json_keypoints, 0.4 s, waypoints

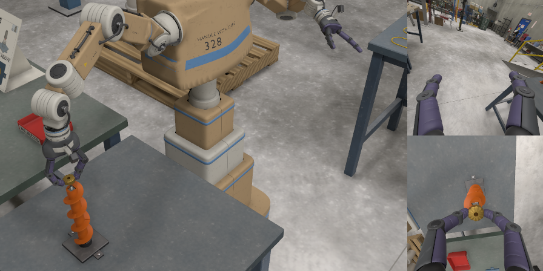R 188 -752 274, 0 0 -100, -23 -97 0, 24, tips 0 -19 145, 0 22 146. L 421 294 298, 86 -42 -29, -31 -88 36, 126, tips 0 75 146, 0 -74 147. Base. Camera 1056 -1205 1162, -51 58 -63, 75 66 -1
{"right": {"points": [188.5, -752.0, 394.1, 193.4, -730.6, 274.1, 183.1, -773.6, 274.1], "thumb": [0.0, -19.1, 145.3], "index": [0.0, 21.8, 146.0]}, "left": {"points": [318.5, 345.2, 333.4, 398.5, 230.0, 324.6, 444.2, 358.5, 272.1], "thumb": [0.0, 74.6, 146.0], "index": [0.0, -74.1, 146.5]}, "base": [0.0, 0.0, 0.000]}

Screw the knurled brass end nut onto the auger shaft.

{"right": {"points": [189.1, -752.2, 385.3, 192.8, -737.1, 265.4, 186.1, -765.9, 265.2], "thumb": [0.0, 5.2, 134.6], "index": [0.0, -13.1, 129.2]}, "left": {"points": [318.4, 345.2, 333.3, 398.4, 230.1, 324.6, 444.2, 358.5, 272.1]}, "base": [-0.1, -0.1, 0.000]}
